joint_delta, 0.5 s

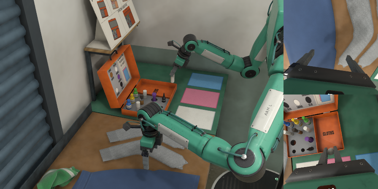R joints 14 11 -18 110 7 -96 20, 584 -193 149, 42 -1 -91, 0 -100 1, 20. L joints 22 53 -31 99 56 -92 26, 522 419 115, 0 0 -100, 0 -100 0, 110. Torso joints 770. Base. Camera 251 1264 999, 28 -78 -55, -95 -32 -3

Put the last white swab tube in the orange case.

R544419426456430477549496 L500500500500500500500500 B500500500
